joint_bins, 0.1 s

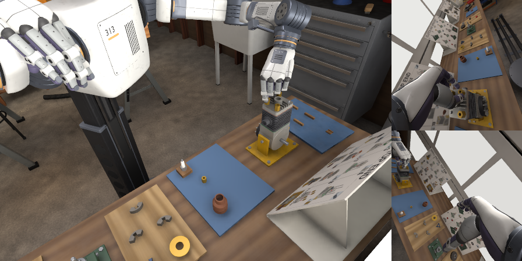R joints 51 117 2 129 -59 86 -145, 293 -344 494, 0 0 -100, 100 0 0, 96, tips 15 -12 123, 21 106 124, 4 106 125, -13 107 122, -28 104 102. L joints 75 31 -67 84 102 -78 -45, 558 60 225, -1 1 -100, 8 100 1, 6, tips 17 -32 124, 16 -61 125, 7 -44 63, -10 -41 56, -22 -41 52. Torso joints 801. Base. Camera 659 -577 668, -37 65 -67, 91 41 -10

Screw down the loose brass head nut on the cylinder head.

128 128 128 128 128 128 128 255 128 128 128 128 128 128 128 128 128 128 128 128 128 128 128 129 134 124 144 104 139 177 19 128 128 128 128 128 128 128 128 130 128 129 130 128 128 128 128 128 128 128
